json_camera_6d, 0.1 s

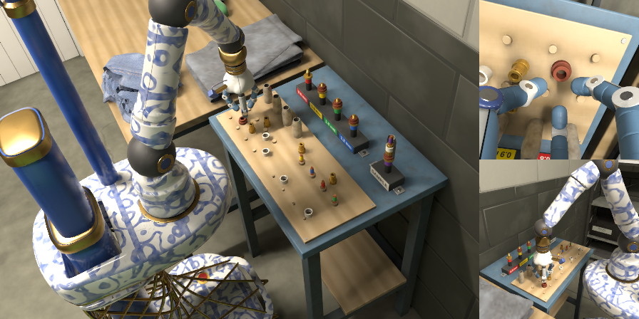R 12 -153 1552, 15 66 74, -14 -73 67, 30, tips 0 -23 146, 20 11 146, -20 12 147. Base. Camera 1101, -14 -66 -74
{"arm": {"position": [0.012, -0.153, 1.552], "rotation": [-0.980, 0.199, 0.017, -0.136, -0.726, 0.674], "gripper": 0.030, "thumb": [0.000, -0.023, 0.146], "index": [0.020, 0.011, 0.146], "middle": [-0.020, 0.012, 0.147]}, "base": [0.000, 0.000, 0.000]}

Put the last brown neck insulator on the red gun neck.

{"arm": {"position": [0.006, -0.140, 1.565], "rotation": [-0.980, 0.197, 0.008, -0.141, -0.726, 0.673], "gripper": 0.030, "thumb": [0.000, -0.022, 0.146], "index": [0.019, 0.011, 0.146], "middle": [-0.020, 0.012, 0.146]}, "base": [0.000, 0.000, 0.000]}
